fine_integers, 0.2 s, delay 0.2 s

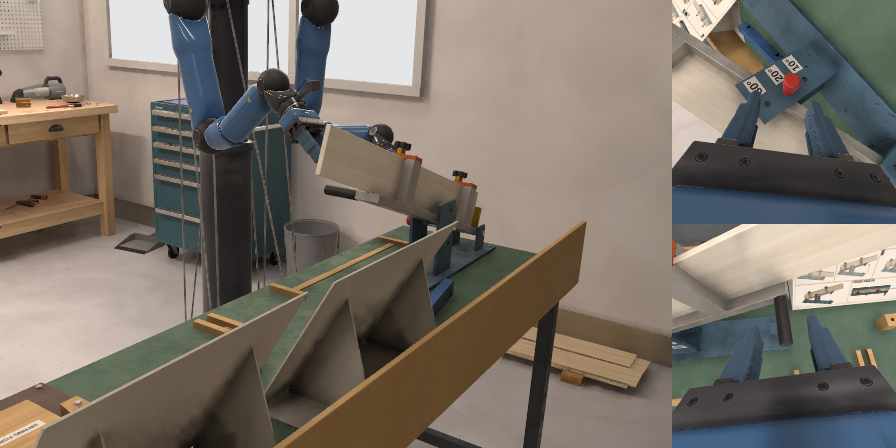R 645 -146 334, 76 16 -63, 34 -93 17, 52. L 519 196 182, 79 -28 -54, -24 66 -71, 52. Base. Camera 1928 -1051 634, -77 57 -28, 58 81 3
64503,-14605,33351,27722,5988,13439,5205,51924,19618,18191,-7199,21283,-7624,5170,0,0,0

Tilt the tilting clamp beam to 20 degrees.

63707,-14797,36942,27748,5987,13395,5205,49443,19346,20066,-7198,21287,-7645,5170,10,9,1
